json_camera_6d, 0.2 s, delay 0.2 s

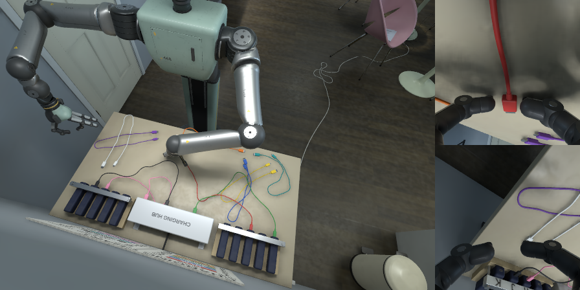R -672 -63 933, 6 65 76, 90 -36 23, 26, tips 0 -23 129, 23 101 130, 0 21 130, -23 103 129. L -221 25 1060, -20 6 98, -87 45 -21, 24, tips 0 22 129, 23 -102 129, 0 -20 130, -23 -102 129. Base. Camera 966, 5 -46 -89
{"right": {"position": [-0.672, -0.063, 0.933], "rotation": [-0.425, -0.671, 0.608, 0.903, -0.360, 0.235], "gripper": 0.026, "thumb": [0.000, -0.023, 0.129], "index": [0.023, 0.101, 0.130], "middle": [0.000, 0.021, 0.130], "ring": [-0.023, 0.103, 0.129]}, "left": {"position": [-0.221, 0.025, 1.060], "rotation": [0.449, 0.893, 0.037, -0.870, 0.446, -0.210], "gripper": 0.024, "thumb": [0.000, 0.022, 0.129], "index": [0.023, -0.102, 0.129], "middle": [0.000, -0.020, 0.130], "ring": [-0.023, -0.102, 0.129]}, "base": [0.000, 0.000, 0.000]}

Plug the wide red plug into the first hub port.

{"right": {"position": [-0.672, -0.063, 0.933], "rotation": [-0.425, -0.671, 0.608, 0.903, -0.360, 0.235], "gripper": 0.025, "thumb": [0.000, -0.023, 0.129], "index": [0.023, 0.103, 0.130], "middle": [0.000, 0.021, 0.131], "ring": [-0.023, 0.103, 0.129]}, "left": {"position": [-0.222, 0.025, 1.060], "rotation": [0.449, 0.893, 0.037, -0.870, 0.446, -0.210], "gripper": 0.013, "thumb": [0.000, 0.016, 0.129], "index": [0.023, -0.102, 0.129], "middle": [0.000, -0.013, 0.130], "ring": [-0.023, -0.102, 0.129]}, "base": [0.000, 0.000, 0.000]}
